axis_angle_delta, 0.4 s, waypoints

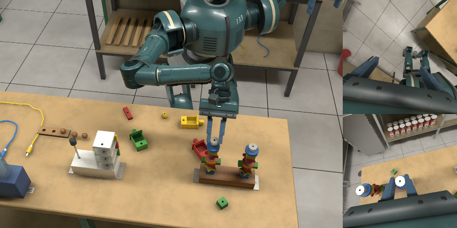R 582 -262 224, 56 -31 -77, -48 -87 0, 25. L 273 315 376, 0 0 -100, 0 -100 0, 110. Base. Camera 1172 -633 1114, -62 24 -75, 36 93 0

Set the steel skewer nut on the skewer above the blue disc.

right position: 0.0 -0.1 -0.7; gripper: 2.0
left position: 0.0 0.0 0.0
